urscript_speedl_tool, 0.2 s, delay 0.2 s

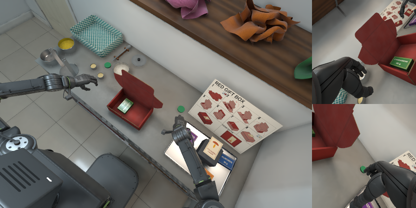R 181 829 237, 0 100 0, 26 0 97, 79, tips 12 -6 104, 17 85 105, 3 85 105, -10 85 102, -23 82 89. L -301 778 442, 21 96 16, -78 26 -57, 36, tips 13 -15 104, 18 -63 105, 3 -64 106, -10 -64 102, -23 -66 92. Base. Camera 967, 8 91 41, 100 -8 0

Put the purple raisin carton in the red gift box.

speedl(in_tool([-0.179, 0.039, 0.038, 0.01, -0.02, 0.64]), a=5) # right
rq_move(5) # right
set_thumb([0.000, 0.000, 0.000]) # right
set_index([0.000, 0.000, 0.000]) # right
set_middle([0.000, 0.000, 0.000]) # right
set_ring([0.000, 0.000, 0.000]) # right
set_little([0.000, 0.000, 0.000]) # right
speedl(in_tool([0.002, 0.000, 0.000, 0.00, 0.00, 0.00]), a=5) # left
rq_move(141) # left
set_thumb([0.000, 0.000, 0.000]) # left
set_index([0.000, 0.000, 0.000]) # left
set_middle([0.000, 0.000, 0.000]) # left
set_ring([0.000, 0.000, 0.000]) # left
set_little([0.000, 0.000, 0.000]) # left
set_base([0.000, 0.000, 0.00])
